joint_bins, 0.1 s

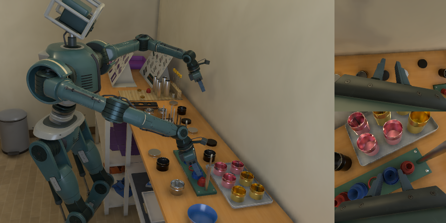R joints 85 12 -117 55 -99 39 -141, 674 -88 48, 49 11 -86, 27 -96 3, 41. L joints 111 63 -117 80 84 -58 34, 592 474 229, 48 13 -87, 25 -97 -1, 27. Torso joints 437. Base. Camera 743 -1223 830, -18 89 -41, 97 24 9

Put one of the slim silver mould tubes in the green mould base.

134 131 129 135 128 132 130 96 128 128 128 129 128 128 128 64 128 128 128 128
